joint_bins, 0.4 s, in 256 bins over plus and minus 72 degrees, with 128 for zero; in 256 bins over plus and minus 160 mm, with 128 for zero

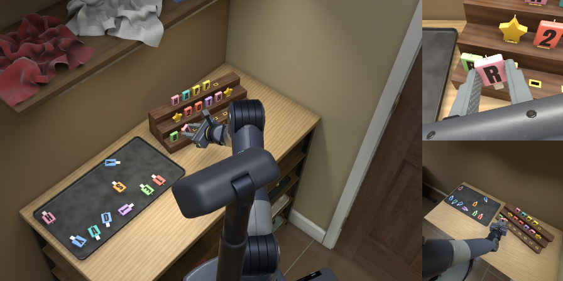R joints 20 61 80 105 40 28, 698 -80 105, 78 38 -50, 54 -80 25, 31. Torso joints 536. Base. Camera -463 421 1461, 59 -31 -74, -42 -91 4

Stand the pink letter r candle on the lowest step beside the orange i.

131 138 121 163 132 130 64 128 128 128 128
